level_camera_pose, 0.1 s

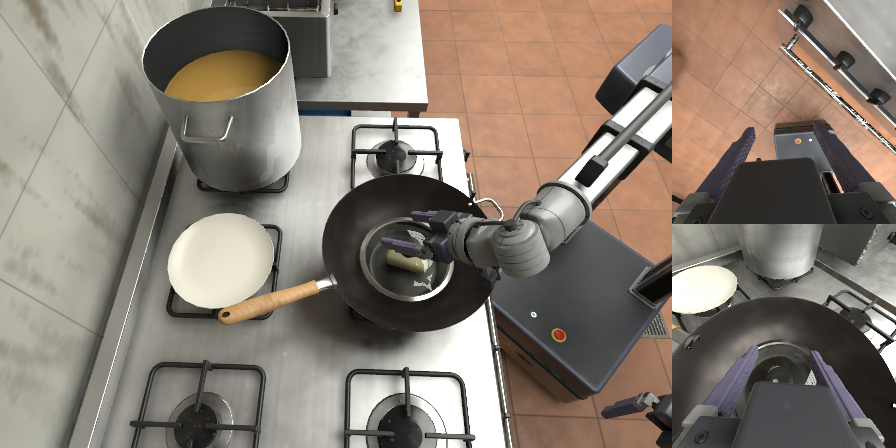R 112 671 380, -52 68 51, 72 3 69, 70. L 458 744 52, 0 100 0, -68 0 73, 80. Camera 826, -1 86 50, 100 1 0
R528668345448568551572503569070 L614686263500600500432500573080

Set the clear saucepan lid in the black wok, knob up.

R526660353438556555570508571070
